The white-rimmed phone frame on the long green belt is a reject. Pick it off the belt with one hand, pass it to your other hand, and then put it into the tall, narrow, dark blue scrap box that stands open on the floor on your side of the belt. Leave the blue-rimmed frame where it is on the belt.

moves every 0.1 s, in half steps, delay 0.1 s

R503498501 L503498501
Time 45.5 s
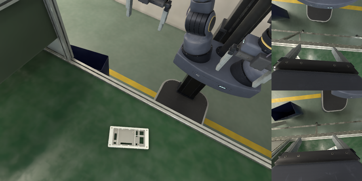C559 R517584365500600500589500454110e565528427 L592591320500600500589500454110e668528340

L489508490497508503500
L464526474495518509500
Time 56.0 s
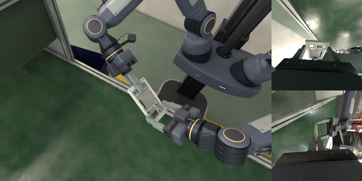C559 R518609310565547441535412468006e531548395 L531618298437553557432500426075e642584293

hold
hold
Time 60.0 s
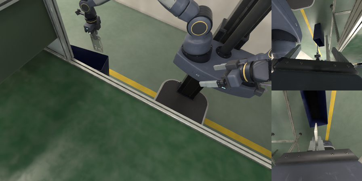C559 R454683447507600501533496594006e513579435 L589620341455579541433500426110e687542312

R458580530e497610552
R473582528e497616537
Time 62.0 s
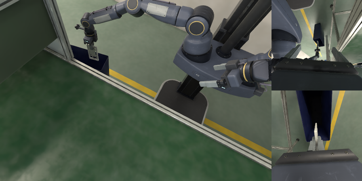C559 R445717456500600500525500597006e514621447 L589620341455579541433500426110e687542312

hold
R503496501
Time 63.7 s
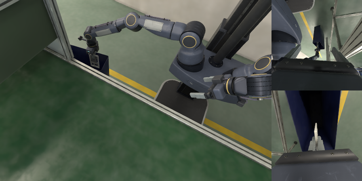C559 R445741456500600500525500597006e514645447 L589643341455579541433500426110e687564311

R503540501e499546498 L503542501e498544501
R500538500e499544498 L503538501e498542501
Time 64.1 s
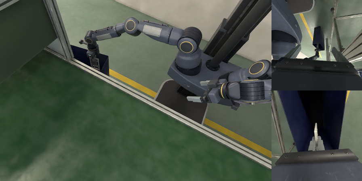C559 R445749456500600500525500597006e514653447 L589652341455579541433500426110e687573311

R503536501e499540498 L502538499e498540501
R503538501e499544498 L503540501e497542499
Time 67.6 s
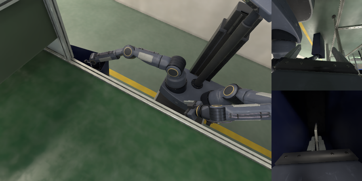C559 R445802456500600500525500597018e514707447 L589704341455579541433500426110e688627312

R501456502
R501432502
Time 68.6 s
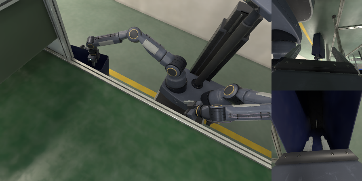C559 R445757456500600500525500597028e519675455 L589704341455579541433500426110e687627311

R500390500499500498540e514456492
R503404501499500498540e510468493
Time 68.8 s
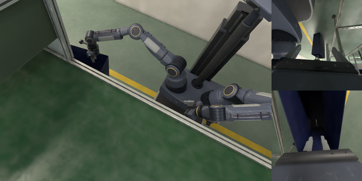C559 R445746456500600500525500597028e520668454 L589704341455579541433500426110e687627311

R503418501500500500540
R502452499500500500540
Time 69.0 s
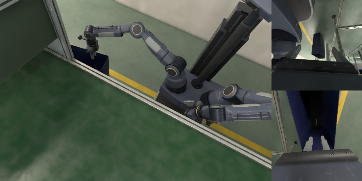C559 R445736456500600500525500597034e522664454 L589704341455579541433500426110e687627312

R500482500500500500540
R501498502500500500540
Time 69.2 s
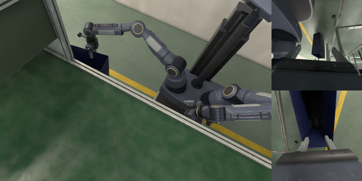C559 R445732456500600500525500597063e522661453 L589704341454579541433500426110e688627312

R501500502500500500540
R503498501500500500540
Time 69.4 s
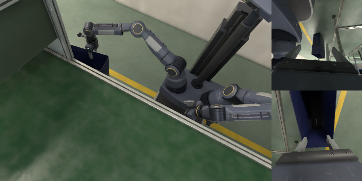C559 R445732456500600500525500597073e522662453 L589704341455579541433500426110e688627312

R502498499500500500530
hold
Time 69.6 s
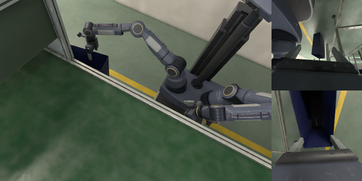C559 R445732456500600500525500597102e522662453 L589704341455579541433500426110e688627312

hold
hold
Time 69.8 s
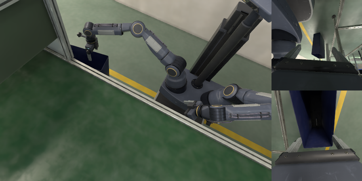C559 R445732456500600500525500597110e522662453 L589704341455579541433500426110e688627312

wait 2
R502498504
hold
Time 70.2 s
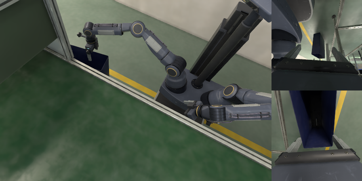C559 R445732456500600500525500597110e522662453 L589704341455579541433500426110e688627312

hold
hold
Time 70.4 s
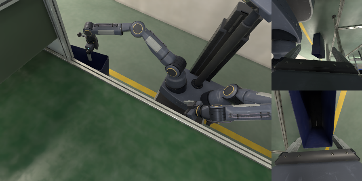C559 R445732456500600500525500597110e522662453 L589704341455579541433500426110e688627312

hold
hold
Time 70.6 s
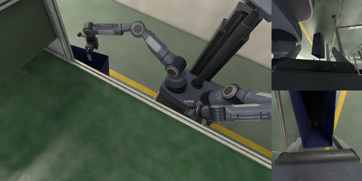C559 R445732456500600500525500597110e522662453 L589704341455579541433500426110e688627312

hold
hold
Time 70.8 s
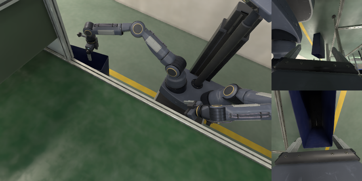C559 R445732456500600500525500597110e522662453 L589704341455579541433500426110e688627312

hold
hold
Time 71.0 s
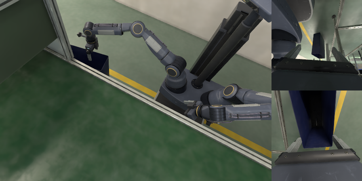C559 R445732456500600500525500597110e522662453 L589704341455579541433500426110e688627312

done
